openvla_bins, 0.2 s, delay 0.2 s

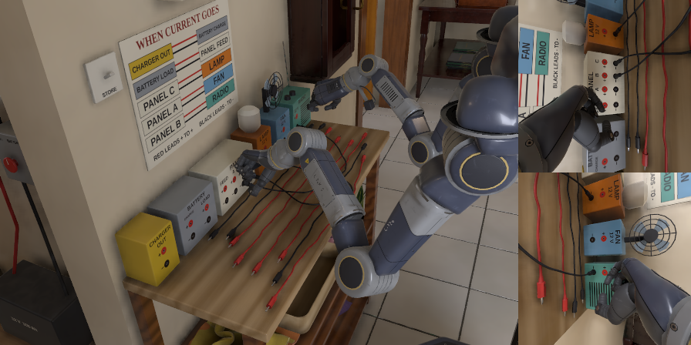R 200 -205 1567, -12 35 93, -97 14 -18, 9, tips 18 30 107, 18 64 108, 6 43 74, -10 40 66, -21 39 59. L -34 42 1199, -55 77 31, 29 53 -80, 8, tips 18 -30 106, 18 -64 107, 6 -44 74, -10 -40 66, -21 -39 59. Base. Camera 757, -7 -85 -52

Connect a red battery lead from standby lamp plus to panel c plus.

133 132 134 126 152 141 23 128 128 128 128 128 128 128 128 128 128 128 128 128 128 128 121 139 117 128 108 110 21 128 128 128 128 128 128 128 128 128 128 128 128 128 128 128 128 128 128
